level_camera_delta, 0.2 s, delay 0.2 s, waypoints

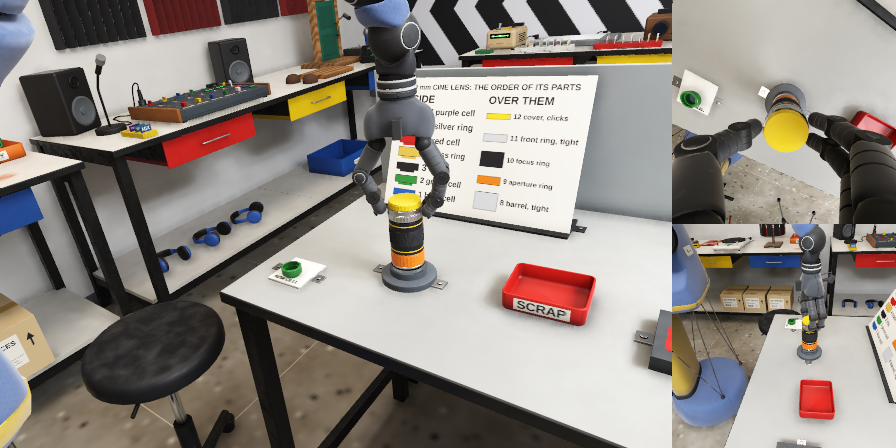R 76 319 731, -1 100 0, 98 1 -19, 59, tips 0 -40 176, 15 41 178, -15 40 178. Camera 468, -5 43 90, 99 12 0

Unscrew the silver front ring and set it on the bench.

R500500500500588499502t500499500i500500500m500501500
